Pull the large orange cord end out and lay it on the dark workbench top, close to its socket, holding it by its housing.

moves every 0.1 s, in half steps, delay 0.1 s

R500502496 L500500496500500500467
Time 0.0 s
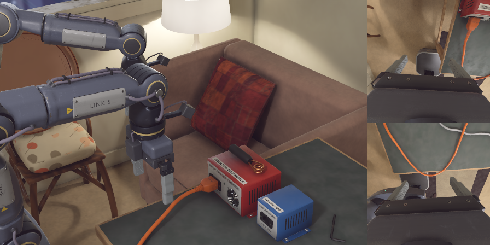C530 R474679493501600500553500415110e415612441 L461694585500600500553500415110e387619577

L511506491502500499500
L526514482
L547524469504502495500
L565534456505502492500
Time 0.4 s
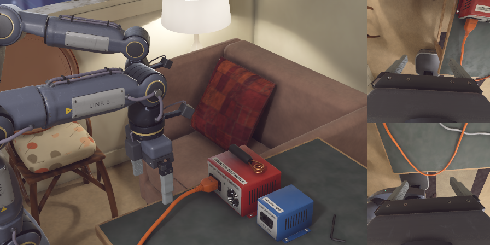C530 R474679494501600500553499415110e415612441 L466696581501600501553500415097e391621575

L577540449504500491500
L582542446505500490500
L583544445505502490500
L582542446505502490500
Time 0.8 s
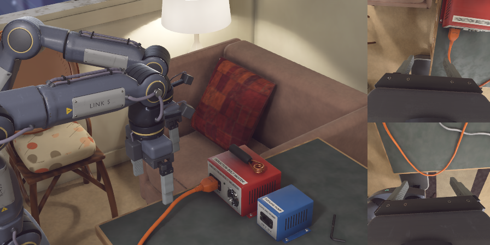C530 R474679494501600500553499415110e415612441 L480704572507600505553500415077e401627570

L579540449505502490500
L569534456505502492500
L554528465503500493500
L542522472503500493500
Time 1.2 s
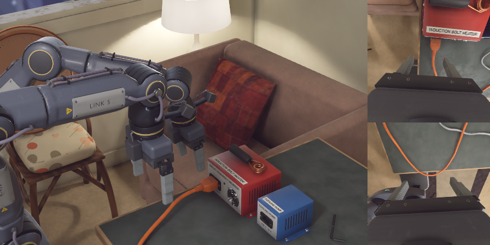C530 R474679494501600500553499415110e415612441 L497713561513599508552500414077e416639560

L527512483
hold
hold
hold
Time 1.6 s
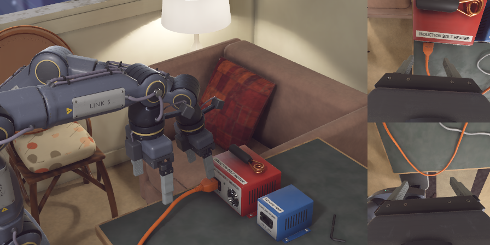C530 R474679494500600500553499415110e415612441 L500714559515598509551500414077e418642559

hold
L502500496
hold
L504500495
L504500495
L504502495
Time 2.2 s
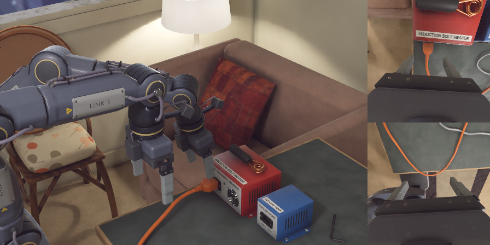C530 R474679494500600500553500415110e415612441 L500714559515598509551500414077e418642559

hold
hold
L509514504500500500485
L515530510
L518544515
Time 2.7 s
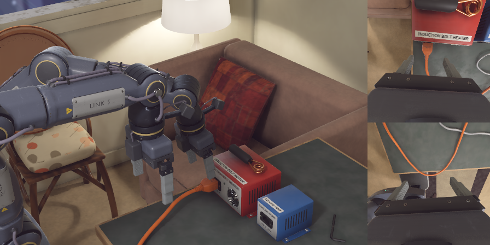C530 R474679494500600500553500415110e415612441 L501716559515598509551500414077e419644559

L519552512
L514552508
L513548506
L509538504
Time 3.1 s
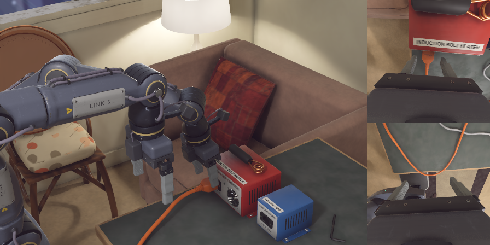C530 R474679494500600500553500415110e415612441 L504727562515599509551500414062e423650560

L507528500
L504514500
hold
hold
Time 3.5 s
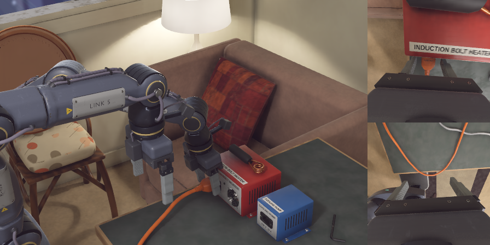C530 R474679494500600500553500415110e415612441 L505731563515598509551500414062e424652560

L502502496500500500460
L502502496500500500460
L503500498500500500460
hold
L502502499500500500460
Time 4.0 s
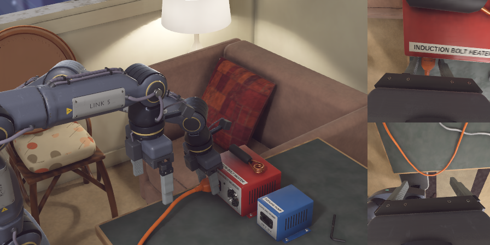C530 R474679494500600500553500415110e415612441 L505731563515598509551500414036e424652560

L502502496500500500464
hold
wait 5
L496502493
L489502490
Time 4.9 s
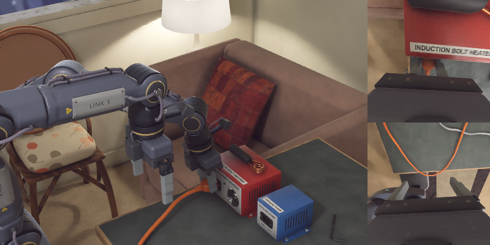C530 R474679494500600500553500415110e415612441 L505731563515598509552500414033e424651560

L483502487
L474500481
L463500473
L452500468
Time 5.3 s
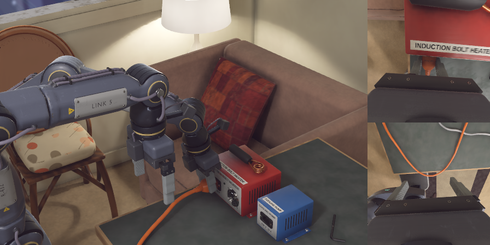C530 R474679494500600500553500415110e415612441 L504732563517598510551500414033e422649560

L451502466
L470500478
L487502487
hold
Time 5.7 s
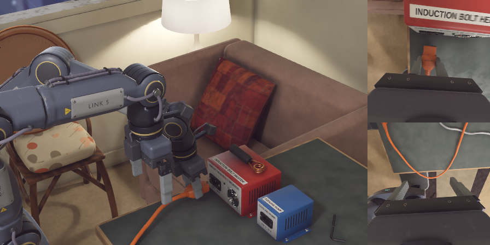C530 R473679493500600500553500415110e415612441 L495731557515598509551500414033e418643558

L502502499
hold
hold
hold
L498510492500494500500
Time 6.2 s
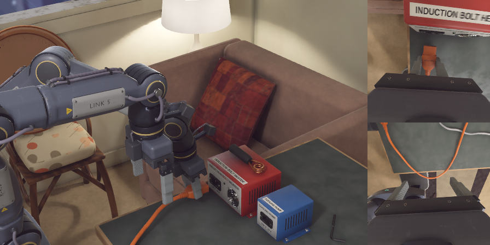C530 R474679494500600500553500415110e415612441 L495732557515598509551500414033e418642559

L495522489500488500500
L495528489500486500500
L498526492500488500500
L500522496
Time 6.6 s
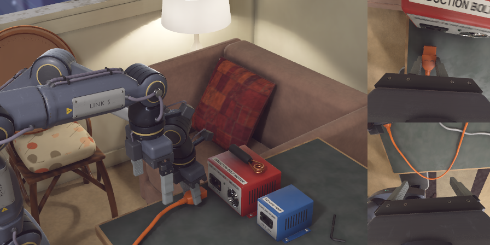C530 R474679494500600500553500415110e415612441 L494736556514598510558500419033e419643557

L501518497
L501512497500498500500
hold
hold
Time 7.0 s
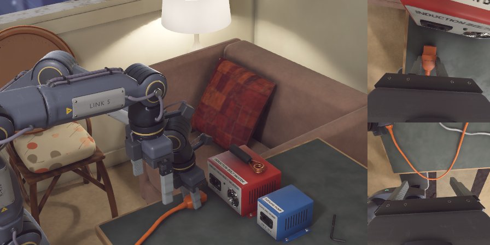C530 R474679494500600500553500415110e415612441 L493739555514598510560499420033e420644556

L501504497501500502529
hold
L501504497500500500500
hold
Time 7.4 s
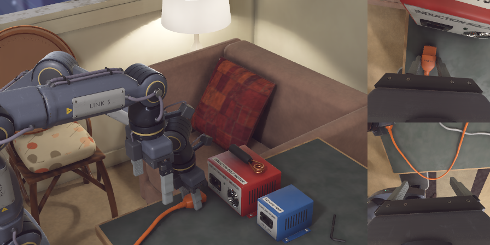C530 R474679494500600500553500415110e415612441 L493739555514598511560500420047e420645555

hold
hold
L502498496
L501482497
L501462497
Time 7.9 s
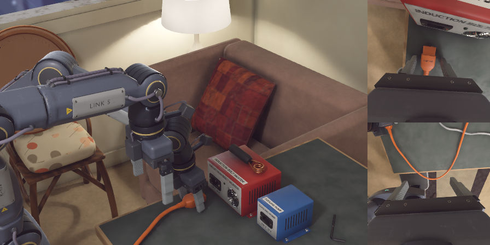C530 R474679494500600500553500415110e415612441 L493737555514598510560500420062e419644556

L496440493
L492422491
L486422488
L482432485
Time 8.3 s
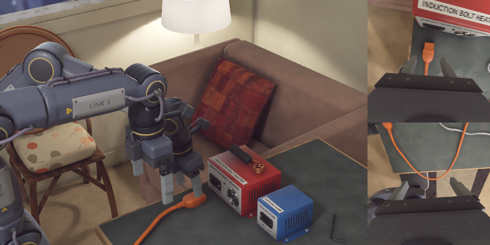C530 R474679494500600500553500415110e415612441 L492724554515598510560500420062e415639556

L483450487
L487466489
L493482492
hold
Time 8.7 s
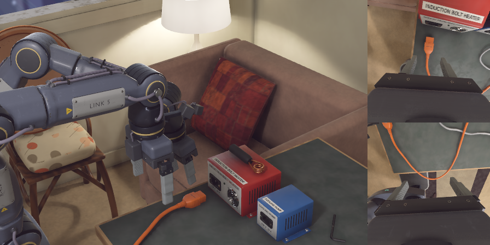C530 R474679494500600500553500415110e415612441 L488714552514598510560500420062e410632555

hold
hold
hold
hold
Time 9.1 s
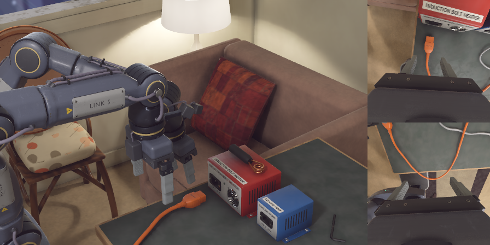C530 R474679494500600500553500415110e415612441 L488714552514598510560500420062e409632555

L502502499
hold
hold
hold
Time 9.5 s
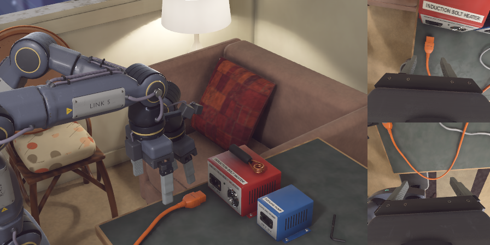C530 R474679494500600500553500415110e415612441 L488714552514598510560500420062e409632555

done
